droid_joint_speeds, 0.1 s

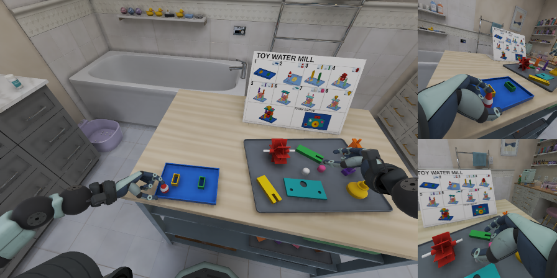R joints 150 80 42 136 52 27 14, 482 -270 152, 47 57 -67, 77 -64 -1, 27, tips 12 12 104, 13 67 106, 6 36 62, -9 34 55. L joints 122 122 48 139 35 -13 -50, 328 218 53, 1 -87 -50, -100 0 -2, 22, tips 12 -16 104, 17 -63 106, 5 -36 62, -9 -34 55. Torso joints 668. Base. Head 12 48. Camera 126 14 550, 66 14 -74, 21 -98 0

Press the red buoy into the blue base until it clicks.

[0.02, 0.03, 0.00, 0.01, 0.02, -0.01, -0.01, 0.66, 0.000, 0.000, 0.000, 0.000, 0.000, 0.000, 0.000, 0.000, 0.000, 0.000, 0.000, 0.000, -0.01, 0.01, 0.02, 0.02, 0.01, 0.00, 0.00, 0.73, 0.000, 0.000, 0.000, 0.000, 0.000, 0.000, 0.000, 0.000, 0.000, 0.000, 0.000, 0.000, 0.000, 0.000, 0.000, 0.00, 0.00, 0.00]
